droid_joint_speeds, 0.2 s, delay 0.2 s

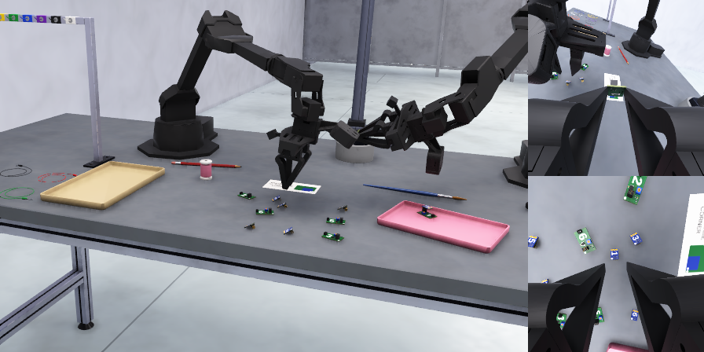R joints 48 42 58 -5 86 -37, 419 -96 55, -1 -14 -99, -100 7 0, 25. L joints 37 23 100 79 62 80, 342 35 142, -28 -88 -39, -95 19 24, 19. Camera 1492 97 413, -93 -21 -30, -23 97 2

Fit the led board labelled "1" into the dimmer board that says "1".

[0.00, 0.00, 0.00, -0.01, 0.00, 0.00, 0.62, 0.01, -0.03, 0.04, 0.00, -0.05, 0.00, 0.87]
